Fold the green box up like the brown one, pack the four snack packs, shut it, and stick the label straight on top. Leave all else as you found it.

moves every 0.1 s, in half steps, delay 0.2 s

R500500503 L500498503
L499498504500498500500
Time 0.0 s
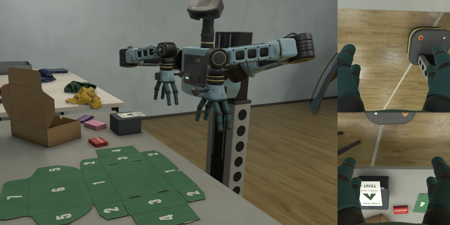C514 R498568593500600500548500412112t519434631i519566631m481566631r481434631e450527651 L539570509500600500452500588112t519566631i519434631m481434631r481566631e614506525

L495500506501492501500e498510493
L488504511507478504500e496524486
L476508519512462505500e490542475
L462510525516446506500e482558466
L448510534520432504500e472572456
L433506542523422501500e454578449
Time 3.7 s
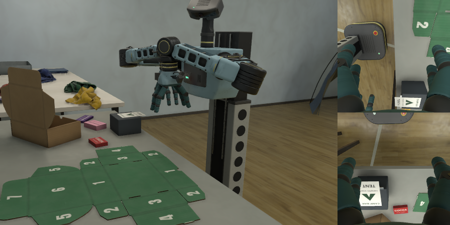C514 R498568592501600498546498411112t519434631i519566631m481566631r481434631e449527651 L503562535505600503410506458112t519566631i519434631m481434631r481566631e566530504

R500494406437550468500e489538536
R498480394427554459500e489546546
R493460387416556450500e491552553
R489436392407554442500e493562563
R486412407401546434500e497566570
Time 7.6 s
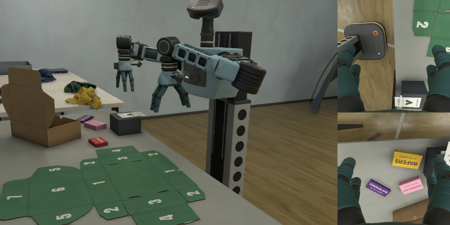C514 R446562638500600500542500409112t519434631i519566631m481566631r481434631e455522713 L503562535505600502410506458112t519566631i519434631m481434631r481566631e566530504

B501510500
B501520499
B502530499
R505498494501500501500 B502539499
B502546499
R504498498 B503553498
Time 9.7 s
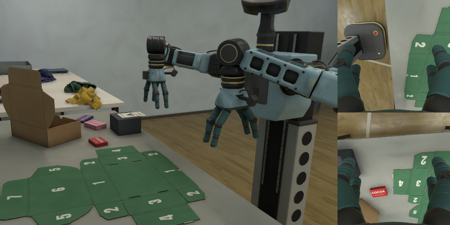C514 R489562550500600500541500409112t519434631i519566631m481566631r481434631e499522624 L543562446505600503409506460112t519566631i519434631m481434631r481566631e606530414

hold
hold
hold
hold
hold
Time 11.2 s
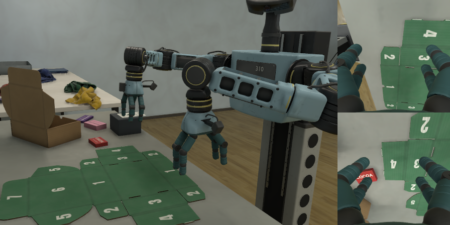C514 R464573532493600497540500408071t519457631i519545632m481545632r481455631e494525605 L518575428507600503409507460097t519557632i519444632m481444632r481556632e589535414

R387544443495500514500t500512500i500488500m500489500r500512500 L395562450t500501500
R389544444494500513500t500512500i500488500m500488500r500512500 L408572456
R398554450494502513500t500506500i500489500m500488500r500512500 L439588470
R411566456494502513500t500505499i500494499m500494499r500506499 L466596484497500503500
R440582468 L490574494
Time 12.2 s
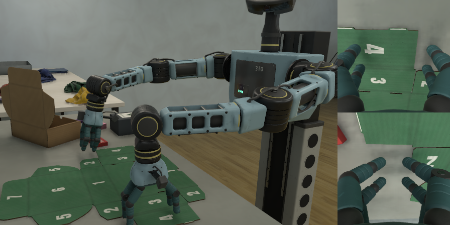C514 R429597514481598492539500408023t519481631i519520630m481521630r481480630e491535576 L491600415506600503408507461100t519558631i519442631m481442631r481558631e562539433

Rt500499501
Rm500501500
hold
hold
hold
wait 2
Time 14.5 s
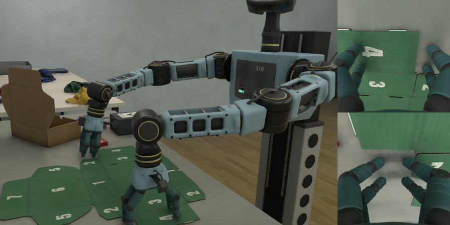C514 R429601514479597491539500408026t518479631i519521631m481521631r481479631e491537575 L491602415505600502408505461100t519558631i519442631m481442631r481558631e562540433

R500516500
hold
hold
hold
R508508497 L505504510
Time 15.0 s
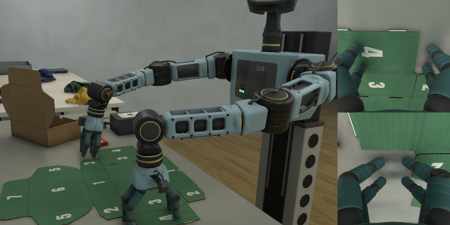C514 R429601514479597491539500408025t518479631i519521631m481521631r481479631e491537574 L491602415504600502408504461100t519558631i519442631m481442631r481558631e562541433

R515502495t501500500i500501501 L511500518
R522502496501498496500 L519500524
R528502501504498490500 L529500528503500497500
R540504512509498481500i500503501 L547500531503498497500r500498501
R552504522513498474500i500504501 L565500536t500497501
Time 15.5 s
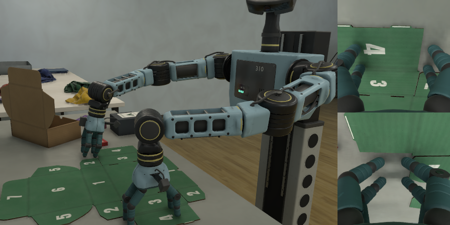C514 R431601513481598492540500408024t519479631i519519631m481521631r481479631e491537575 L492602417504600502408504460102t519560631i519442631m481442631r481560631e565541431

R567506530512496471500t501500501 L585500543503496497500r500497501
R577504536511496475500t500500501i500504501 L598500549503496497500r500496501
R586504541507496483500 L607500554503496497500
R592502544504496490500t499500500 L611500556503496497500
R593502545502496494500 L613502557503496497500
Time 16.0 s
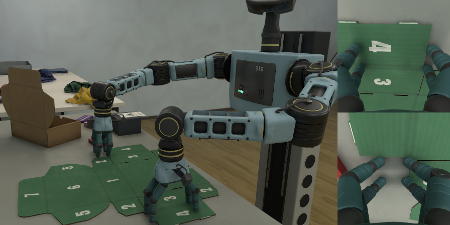C514 R442602518497600499542500409026t519479631i519522631m481521631r481479631e491537578 L506602425504600502409504458100t519558631i519442631m481442631r481559631e578544420

R593502545501494496500 L610502557503496497500t499498500r500497500
R588502543t500499499 L602502553503496497500
R580500539501496499500 L594502548501496496500
R566500531i500501500 L578500539t500499500
R551500524501496499500 L560500532503498497500r500499500
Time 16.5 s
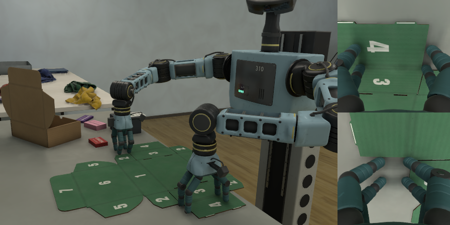C514 R460602526499600500545500411027t518479631i519522631m481521631r481479631e492536594 L526602435504600502410504456099t518557631i519442631m481442631r481557631e596545413

R532502515t500500501e504492520 L538500520503498497500r500500501
R516498509 Lt501500500
R503482505i500500501 L507492504
R493464505497500497500 L506484500
R488458505481492486500i500499500 L521484500499500501500
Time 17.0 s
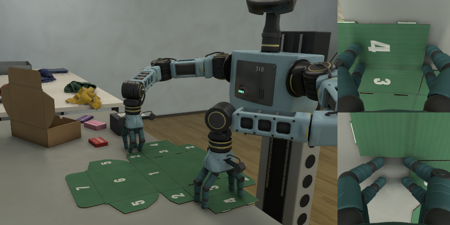C514 R468602530500600500546500411027t519479631i519522631m481521631r481479631e493536601 L536602440505600502411505454099t518557631i519442631m481442631r481558631e604544411

R483462507464482471500 L541490499498500506500t500501500r500500499
R483470507451476459500 L557496502496500507500r500501499
R481472507445472454500 L560500502495500509500
R480476504442472451500 L544502502
R480480504442472451500
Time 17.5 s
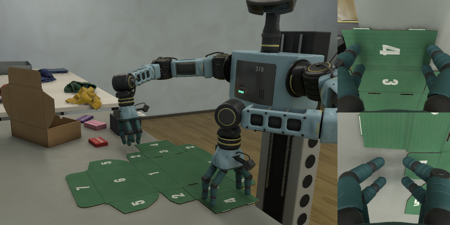C514 R465595530517597483552477418027t519479631i519521631m481521631r481479631e495535605 L542600440502600501411502454100t519558631i519442631m481442631r481557631e610543410

R483490504442472451500
R486500504440472453500
R490518502442472454500
R496530502445474457500
R499528501460480467500
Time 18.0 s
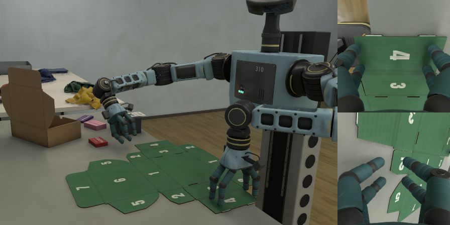C514 R462592530553572455549431447027t519479631i519521631m481521631r481479631e495541602 L546600440500600500411500454100t519558631i519442631m481442631r481558631e616541410

L501500501
R504506501
hold
hold
hold
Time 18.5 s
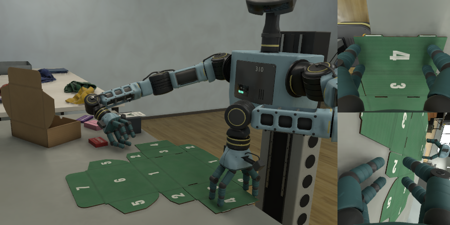C514 R462596530569550448540413470027t519479631i519521631m481521631r481479631e493549586 L546600440500600500411500454100t519558631i519442631m481442631r481558631e616541410

hold
hold
L501500499
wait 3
R501500496 L500504497
R500500494 L497508497
R500500494 L497508497496500507500
L500504500492500515500
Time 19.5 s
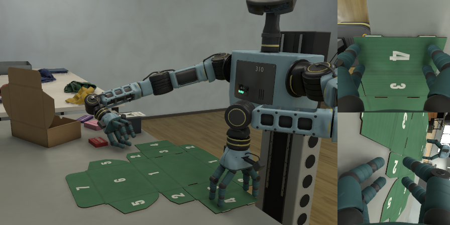C514 R462596530569551448540414469027t519479631i519521631m481521631r481479631e493549586 L546601439500600500411500454100t519558631i519442631m481442631r481558631e616541410

L506498502487500523500
L507496504486500528500
R503498500 L509496505485500529500
L509496505487500526500
L507498504491500519500
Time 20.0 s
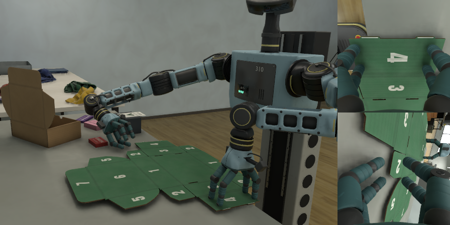C514 R462596530569551448540414469027t519479631i519521631m481521631r481479631e493549584 L545601439490599495412489454101t519558631i519441631m481441631r481558631e620540410

R504498496 Li500501500m500501500
R514498478 L501504501
R526498456
R536498438 Li500501501m500501501
R538498430
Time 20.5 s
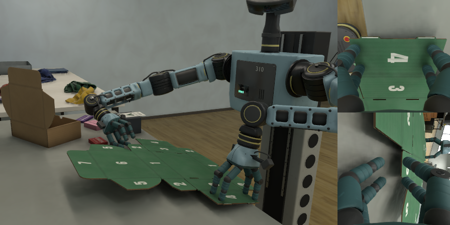C514 R462596528569551448540414469027t519479631i519521631m481521631r481479631e493549584 L546600440479597489414477455101t519558631i519441631m481441631r481558631e625539410

R539498428 Li500502501m500502501
R537498431t500506500i500494500m500495500r500505500 Lt499499500
R528496450
R518492473t500506500i500494500r500505500
R508488491t500506500i500494500m500495500r500506500
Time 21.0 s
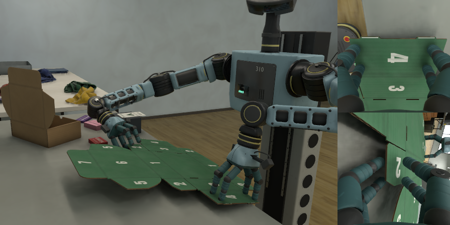C514 R469596515569551449540414469025t519480632i519521631m481521631r481479631e494550584 L546600440480597489414477455101t519558631i519442631m481442631r481558631e625539410

R504484498t500506500i500494500m500495500r500505500
R503482500t500504500i500494500r500505500
R503482500t500500499i500494500m500495500r500506500 Li500502501
R504484501i500494500m500495500r500505500 Lt501500501
R501486501i500494500m500495500r500506500 Lr500499501
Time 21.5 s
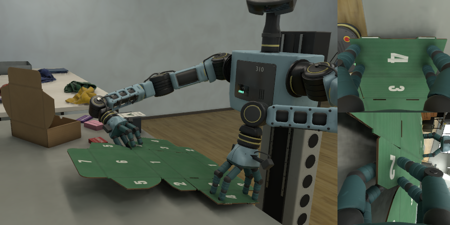C514 R471594512569551448540414469007t519488632i519512631m481513631r481487631e494550584 L546600440479597489414477455100t518558631i519442631m481442631r481558631e625539410

R501490501m500495500r500506500
Rt500504499i500494498m500495498r500506498
Rt500513495i500483490m500482491r500518490
Rt500520489i500472480m500471481r500529480 Lt500499500i500505501m500505501r500496501
Rt500521488i500470477m500468478r500532477 Lt500495501i500510502m500511502r500490502
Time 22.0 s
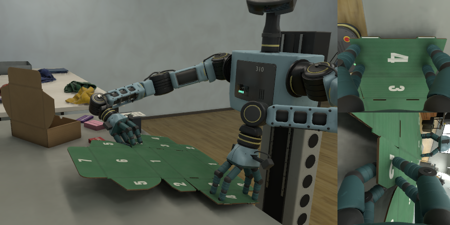C514 R471591512569551448540414469002t519487631i519505632m481509632r481492632e493549586 L546600440479597489414477455100t519558632i519442631m481442631r481558631e625539410

Rr500531478 Lt500494501i500511502r500489502
R500500503497500503500t500519490 L499506499500500500500
R500506503491500510500i500471479m500470480 L497510497502500494500t500498500i500508501m500507501r500495500
R502510504483498519500 L493514496508500485500i500505501m500504501r500499500e470504498
R503516505477496525500 L491518495510500480500t500501500i500503501m500502501r500501500
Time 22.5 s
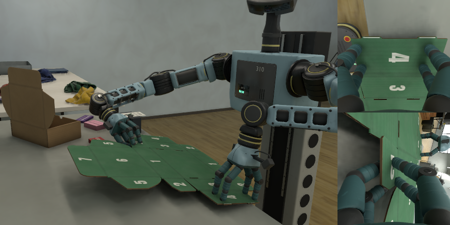C514 R472591511569550448540414470000t518490630i519503630m481507630r481494631e493549586 L546600440480597490414477455094t519554632i519444631m481444632r481552633e625539410

R503518505475496528500 L491520495511500478500t500502500i500502501m500501501r500502500
R505520507475496528500 L493522496513500477500t500503499i500501500m500501500r500503499
R507516507472494531500 L494524498511500478500m500501500r500504499
R510508509464492538500m500473481r500532476 L497522497508498485500i500501500r500505499
R515498510455486545500 L499518499m500500501
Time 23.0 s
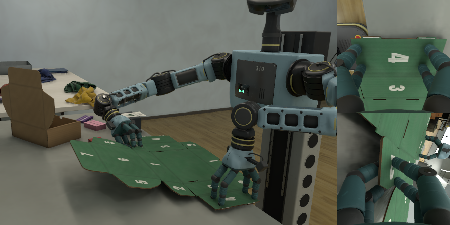C514 R472594512562553442554417482000t518490630i519504630m481506630r481493631e495551593 L545601439493600497411492455095t519555632i519443631m481444631r481551632e619540410

R518490513448482553500 Lt500501500i500501501
R519488514446478559500
R522490514443474564500 Lr500505500
R524490516443470567500
R524492516445466571500
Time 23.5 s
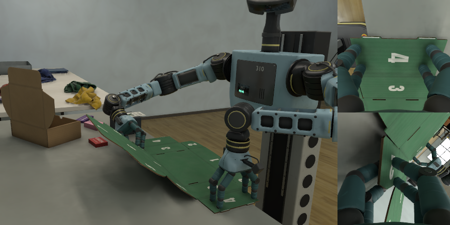C514 R475595514552552432576436510000t519490630i519504630m481505630r481492631e499553605 L545602439499600500411499455098t519557631i519443631m481443632r481552632e616541410

R525494514448466574500
R528496517454474577500
R532498518458484578500 Li500500501
R534502519461494578500 Li500501500
R534506519461498575500 Li500501500
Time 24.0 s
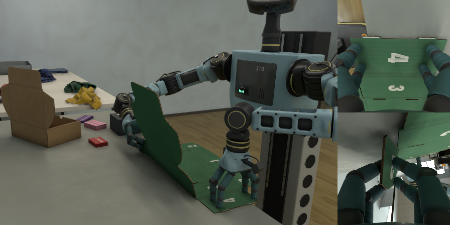C514 R479593517543548424590488543000t519491629i519504630m481505630r481492631e505554616 L545602439499600500411499455098t519557631i519443631m481443632r481552632e616541410

R532508518463498572500
R528512517466498569500 Lm500500499
R526516515467500564500
R522520514470500559500 Li500499500
R515518510477500544500
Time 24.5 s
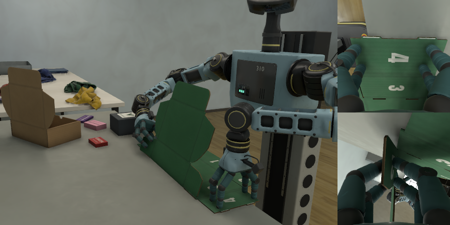C514 R485594520521543413580543541000t519491629i519504630m481505630r481492631e514550629 L545602439499600501411499455098t519557631i519443631m481443632r481552632e616541410

R507514507486500531500t500517491i500471479m500474482r500533476
hold
hold
hold
hold
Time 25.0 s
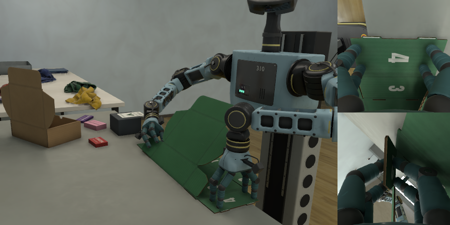C514 R489596522510535407563570533000t519491629i519504630m481505630r481493631e520550634 L545602439499600500411499455098t519557631i519443631m481443631r481552632e615541410

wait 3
R493502499504500493500
R484492494515500468500
R472484486530500439500
R461480481544500417500i500470479r500534475
R455482479551500406500
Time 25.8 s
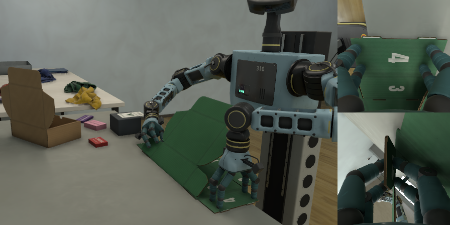C514 R488596521511536407566567534000t519491629i519504630m481506630r481493631e519550633 L545602439499600500411499455098t519557631i519443631m481443631r481552632e615541410

R452488476555500402500e429518408
R452494476555500402500t500512494i500478487m500480488r500525484
R452500476554500403500t500504499i500493497m500494498r500508497
R456504477550500411500t500499500i500501500m500501500r500498500
R463508481542500425500t500496500i500503500m500503500r500496500
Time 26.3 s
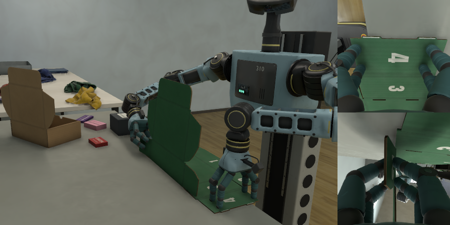C514 R481593518539547421589504546000t519491629i519504630m481506630r481493630e507553619 L545602439499600500411499454098t519557631i519443631m481443631r481552632e615541410

R475508486532500443500t500494499i500506499m500506499r500494499 Li500500501
R487506491519500466500t500490501i500513499m500511500r500490500
Rt500494501i500514499r500491500
Ri500509500r500494500
R501500499501500499500t500500501i500503501r500498500
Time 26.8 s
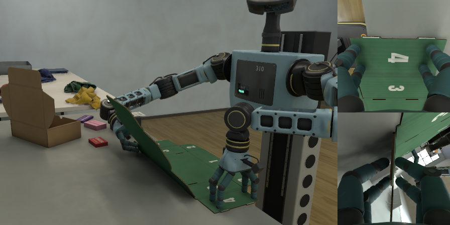C514 R474595515562541433577450540010t519485629i519511631m481512630r481487631e498556599 L545602439499600500411499454098t519557631i519443631m481443631r481552632e616541410

Rt500500501
hold
Ri500499500
hold
R501500496
R500500494
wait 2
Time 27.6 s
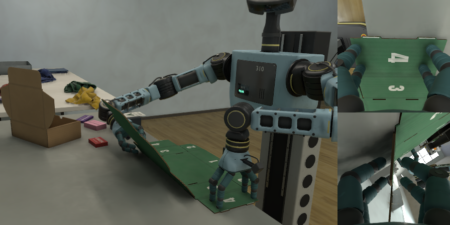C514 R474595515563541434575447539022t519481631i519519631m481519631r481481631e498556597 L545602439499600500411499454098t519557631i519443631m481443631r481552632e615541410

hold
R497502521514518496500
R498504541527538494500
R510494543540552500500
R526482528547556510500
R536474511552556517500
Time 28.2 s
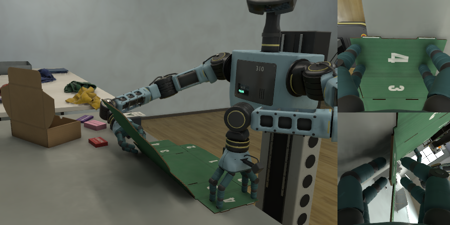C514 R473595517558544432577444530022t519481631i519519631m481519631r481481631e499555602 L545602439499600500411499454098t519557631i519443631m481443631r481552632e615541410

R541472499554554518500 L503516497501500499500
R541474490554554518500
R540474485553554515500
R537476479555554514500
R534480477557554511500t500501499
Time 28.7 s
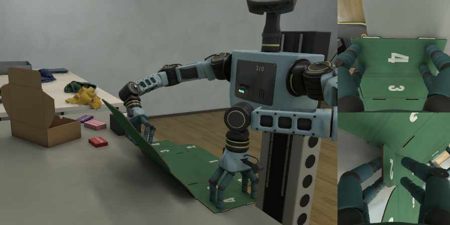C514 R479592520526572436584451479022t519480632i519519631m481519631r481481631e504543620 L545602439499600500411499454098t519557631i519443631m481443631r481552632e615541410

R528482471559556509500
R526486470560558508500
R523488467558560506500
R520492465557560505500
R520496462555560504500
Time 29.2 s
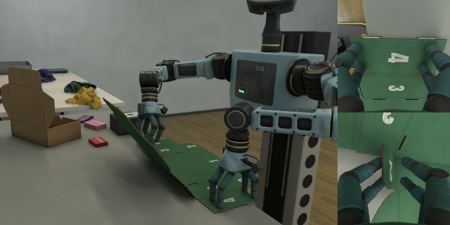C514 R485589517501594465571474434023t518480631i519519631m481519631r481481631e497539611 L545602439499600500411499454098t519557631i519443631m481443631r481552632e615541410

R518498455552560501500t500502500
R515506441546550493500
R511512430537538485500
R509514441523524486500
R507508468509510492500
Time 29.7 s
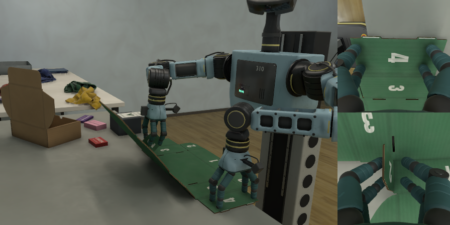C514 R488588510493600503538505408022t519481631i519519631m481519631r481481631e491537584 L545602439499600500411499454098t519557631i519443631m481443631r481552632e615541410

R499500507487488499500t500499500
R492494536469468505500t500499500e494500594 L503514500
R488492556455452508500r500502500e499496640 L501500499
R487488563450448509500e513502658 L500482497504498498500
R487474566451448507500r500502500e525496659 L485462484531486498500
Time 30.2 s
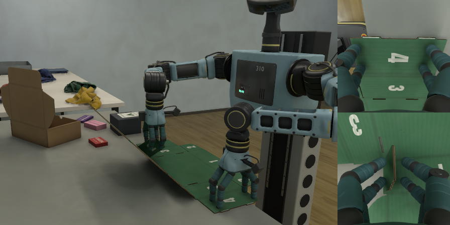C514 R488590505499600507535507407022t518481631i519519631m481519631r481480631e491537578 L545602439499600500411499454098t519557631i519443631m481443631r481552632e615541410

R486456567454452504500r500501500 L467442474562472499500t500497500i500506500m500506501r500497500
R487436566460458502500 L450436466589460502500t500489501i500518501m500518502r500483501
R494428556469468499500t500494500i500506500m500506501r500493500 L437438463601454504500t500497499i500502499m500505500r500498499
R532448521491490498500t500486500i500514500m500514501r500485500 L420454464602454505500t500490499i500509499m500510499r500491499
R575482481515512495500r500486500 L404472466601454504500t500491499i500508499m500508499r500493499
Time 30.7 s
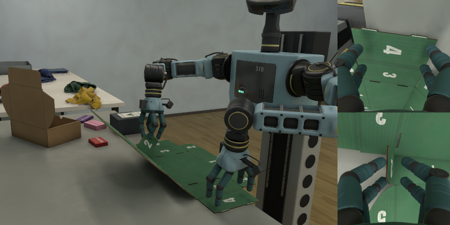C514 R485583517497596473565481426022t519481631i519519631m481519631r481481631e496536608 L541595437499597526417514446090t519554632i519448632m481448632r481552632e617539409

R603516447535528494500m500510500 L391494473595456504500t500488500m500510499r500490499
R602540427542536495500 L388510479585460503500t500488500i500511500m500512500r500489500
R568562414542536495500 L417514488560472502500t500488500i500511500m500512500r500489500
R534574413535532496500 L454510497533484502500t500488500i500511500m500512500r500488500
R512558438524522497500 Lt500488500i500512500m500512500r500488500
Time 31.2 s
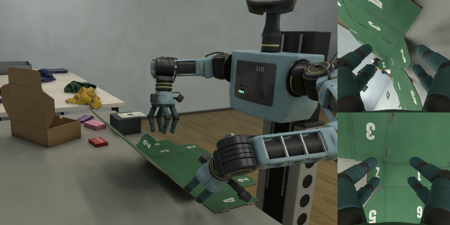C514 R498580514499598480560485422049t519467631i519532631m481532631r481468631e493535601 L521589431482559579434552446063t519539631i519460631m481462631r481539631e604547412

R504532469 Lt500488500i500512500m500512500r500488500
Lt500497499i500506499m500505499r500495499
Lt500488496i500519494m500518494r500481494
Lt500498499i500504499m500503499r500496499
Lt500490498i500515496m500514496r500486496
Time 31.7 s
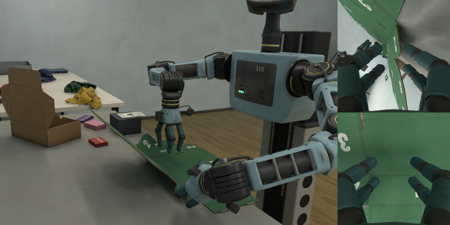C514 R502590503500600497547498412050t519467631i519533631m481533631r481467631e491538580 L515590431475546585437559449030t519522631i519476631m481478631r481524631e598551414

R500512497500502500500 Lt500503502i500498502m500498502r500502502
R498542487504504498500 L500498503t500495499i500509498m500509498r500491498
R496570480506506500500 L499498504t500504502i500494503m500493503r500506503
R496580483 L499498504
R498570490 Li500493502
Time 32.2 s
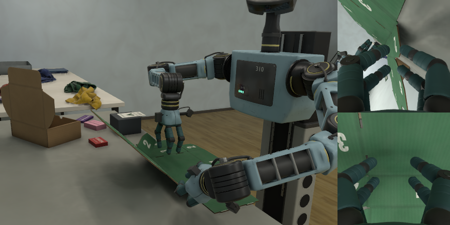C514 R502592502500600498547498412050t519467631i519533631m481533631r481467631e491539579 L515590431475547585437559449014t519517630i519486629m481487629r481514629e598551414

R500544500 Lr500504501
hold
hold
hold
Rr500501500
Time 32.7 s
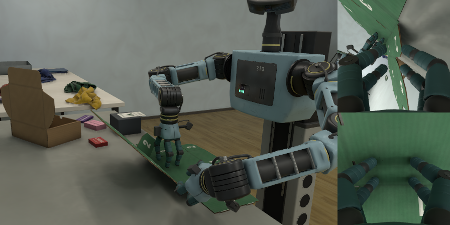C514 R501602499499600500545500411049t518467631i519532631m481533631r481467631e492543576 L515589431475547585437559449021t519519631i519481631m481481631r481519631e598551414

hold
Rt500500501i500501501
hold
L497498503
Ri500502501
hold
Rr500501501
hold
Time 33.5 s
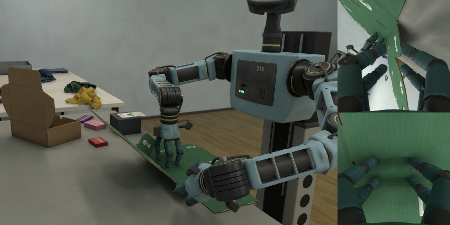C514 R501602499500600500545500411049t518467631i519533631m481533631r481467631e492543575 L515590431475547585437559449022t519519631i519481631m481481631r481519631e598551414

hold
L487516515506500487500
L475532531511500478500
Rr500501500 L471540551511500478500
Rm500501501 L477536562503498484500
Ri500502501 L494514558483486483500
L509490548466472478500
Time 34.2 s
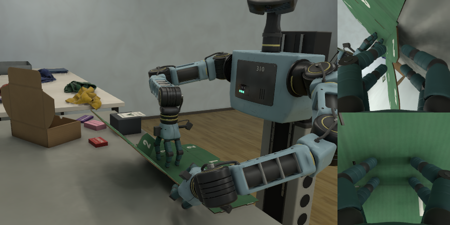C514 R501602499500600500545500411049t518467631i519533631m481533631r481467631e492543575 L512594436480544587443567453022t519519631i519481631m481481631r481519631e592553417

Rt500499501 L517474539454460470500
L518468534448454468500
L512470535448452465500
Ri500503501 L508472536447452464500
L502474537449452461500
